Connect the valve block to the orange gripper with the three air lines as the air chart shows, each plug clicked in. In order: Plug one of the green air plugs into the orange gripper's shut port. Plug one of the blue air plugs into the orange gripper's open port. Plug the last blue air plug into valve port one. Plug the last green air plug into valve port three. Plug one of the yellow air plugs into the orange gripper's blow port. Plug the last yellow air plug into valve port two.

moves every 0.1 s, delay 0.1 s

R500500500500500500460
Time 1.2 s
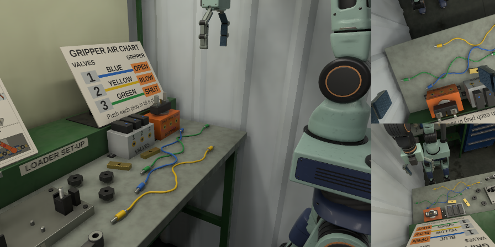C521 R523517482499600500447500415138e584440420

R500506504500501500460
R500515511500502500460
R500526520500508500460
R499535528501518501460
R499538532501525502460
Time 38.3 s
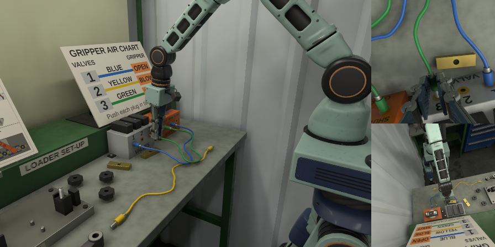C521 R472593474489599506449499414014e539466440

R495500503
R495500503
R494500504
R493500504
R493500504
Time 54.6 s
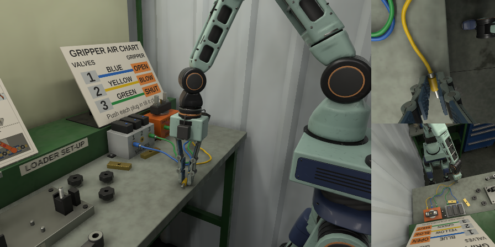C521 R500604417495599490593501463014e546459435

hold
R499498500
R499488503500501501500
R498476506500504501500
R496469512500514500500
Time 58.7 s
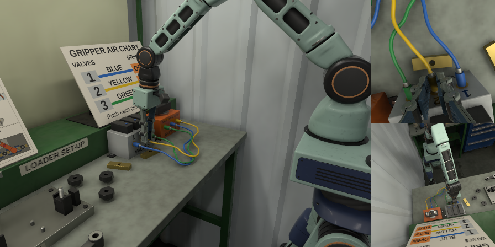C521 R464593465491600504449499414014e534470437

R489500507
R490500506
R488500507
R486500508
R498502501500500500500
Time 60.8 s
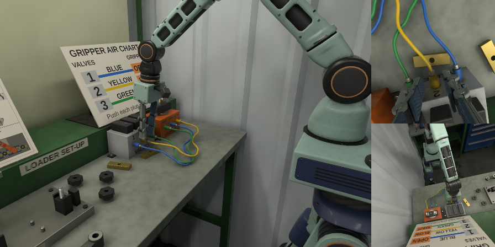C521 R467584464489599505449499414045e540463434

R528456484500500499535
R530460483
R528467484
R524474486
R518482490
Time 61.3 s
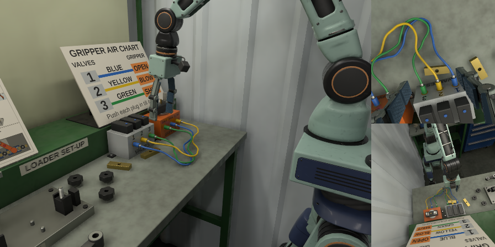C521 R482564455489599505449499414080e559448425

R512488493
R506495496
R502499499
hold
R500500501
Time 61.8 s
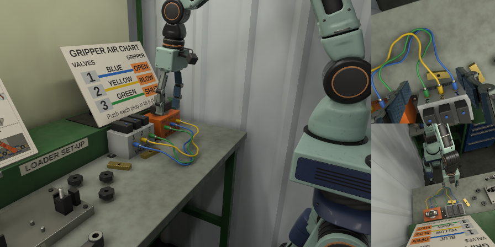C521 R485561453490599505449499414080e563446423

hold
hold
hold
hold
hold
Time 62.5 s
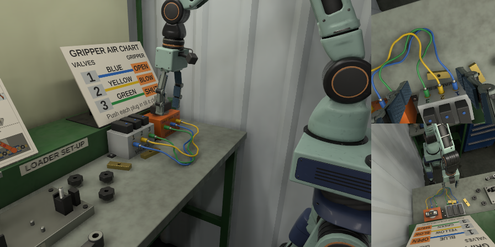C521 R485561453490599505449499414080e562447423

done
